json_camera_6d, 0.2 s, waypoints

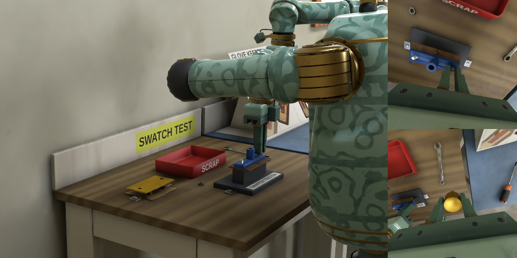R 243 -117 1824, -2 97 24, 56 -19 81, 37. L 168 49 1648, -1 97 24, 48 -20 85, 12. Base. Camera 1387, 1 -97 -24
{"right": {"position": [0.243, -0.117, 1.824], "rotation": [-0.831, -0.152, 0.534, 0.555, -0.187, 0.810], "gripper": 0.037}, "left": {"position": [0.168, 0.049, 1.648], "rotation": [-0.875, -0.125, 0.467, 0.483, -0.204, 0.851], "gripper": 0.012}, "base": [0.000, 0.000, 0.000]}

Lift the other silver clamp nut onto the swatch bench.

{"right": {"position": [0.243, -0.117, 1.824], "rotation": [-0.832, -0.145, 0.536, 0.555, -0.194, 0.809], "gripper": 0.032}, "left": {"position": [0.165, 0.048, 1.647], "rotation": [-1.000, -0.023, 0.019, 0.024, -0.241, 0.970], "gripper": 0.000}, "base": [0.000, 0.000, 0.000]}
